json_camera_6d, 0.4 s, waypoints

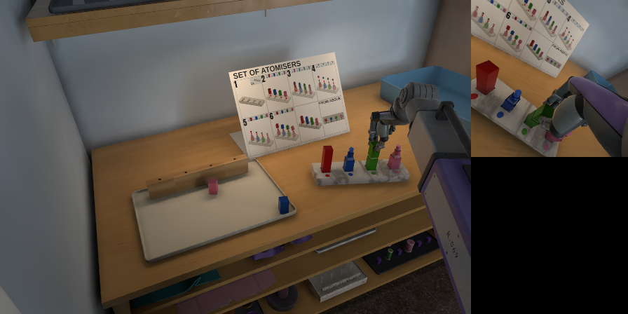R 416 -38 983, 3 82 57, -5 -57 82, 19, tips 15 29 122, 23 62 123, 6 63 122, -8 28 65, -17 31 57. Base. Camera 1466, -5 -82 -57
{"arm": {"position": [0.416, -0.038, 0.983], "rotation": [-0.998, 0.055, -0.024, -0.051, -0.571, 0.819], "gripper": 0.019, "thumb": [0.015, 0.029, 0.122], "index": [0.023, 0.062, 0.123], "middle": [0.006, 0.063, 0.122], "ring": [-0.008, 0.028, 0.065], "little": [-0.017, 0.031, 0.057]}, "base": [0.000, 0.000, 0.000]}

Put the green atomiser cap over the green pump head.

{"arm": {"position": [0.416, -0.033, 0.986], "rotation": [-0.998, 0.055, -0.023, -0.051, -0.571, 0.820], "gripper": 0.005, "thumb": [0.017, 0.052, 0.113], "index": [0.022, 0.051, 0.120], "middle": [0.006, 0.053, 0.118], "ring": [-0.008, 0.028, 0.063], "little": [-0.016, 0.031, 0.057]}, "base": [0.000, 0.000, 0.000]}
